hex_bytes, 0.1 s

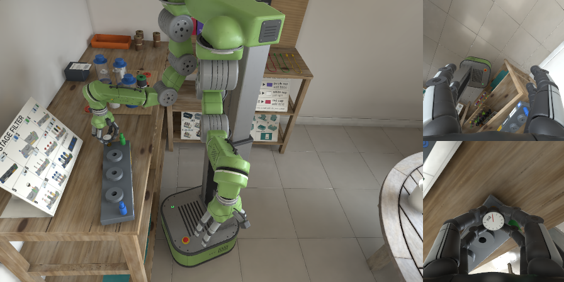R -420 882 928, 0 100 0, 60 0 80, 19, tips 19 -17 145, 18 18 145, -18 19 145, -18 -19 146. L 86 743 422, 0 100 0, -82 0 -58, 126, tips 18 74 147, 18 -74 147, -18 -74 147, -18 74 147. Base. Camera 965, 5 68 73, 100 -8 0

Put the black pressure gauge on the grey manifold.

8057FB80F800800800F7A800800800800800800800800800800800800800800800800800800000800800800800800800800800800800800800800800800
